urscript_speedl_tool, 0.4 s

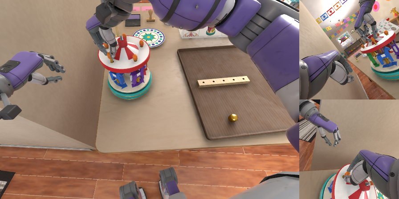R -130 255 324, 0 100 0, -87 0 50, 3, tips 15 33 124, 16 59 125, 7 44 64, -10 42 56. L -296 297 273, 10 87 49, -17 50 -85, 10, tips 15 -34 125, 21 -60 126, 4 -59 125, -12 -60 122. Base. Head -18 59. Camera 1205, 0 86 51, 100 0 0

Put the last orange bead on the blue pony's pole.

speedl(in_tool([0.001, 0.000, 0.022, 0.00, 0.00, 0.00]), a=5) # right
rq_move(255) # right
set_thumb([0.000, 0.000, 0.000]) # right
set_index([0.000, 0.000, 0.000]) # right
set_middle([0.000, 0.000, 0.000]) # right
set_ring([0.000, 0.000, 0.000]) # right
speedl(in_tool([0.000, 0.000, 0.000, 0.00, 0.00, 0.00]), a=5) # left
rq_move(227) # left
set_thumb([0.000, 0.000, 0.000]) # left
set_index([0.000, 0.000, 0.000]) # left
set_middle([0.000, 0.000, 0.000]) # left
set_ring([0.000, 0.000, 0.000]) # left
set_base([0.000, 0.000, 0.000])
set_head([0.00, 0.00])
